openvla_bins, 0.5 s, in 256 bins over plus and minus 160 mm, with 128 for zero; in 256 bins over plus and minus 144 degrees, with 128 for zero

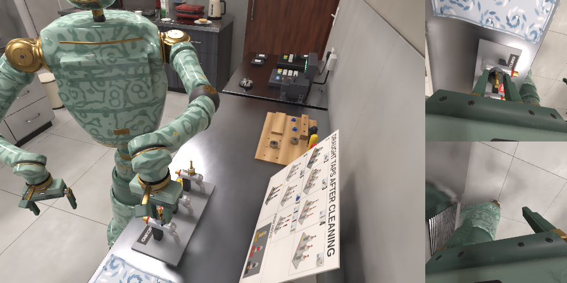R -556 237 877, -2 79 61, -97 13 -20, 110. L -131 187 628, -3 78 62, -94 -22 24, 32. Base. Camera 1561, 2 -79 -61

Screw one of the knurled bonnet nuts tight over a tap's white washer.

128 128 128 128 128 128 255 127 128 128 126 173 163 52 128 128 128
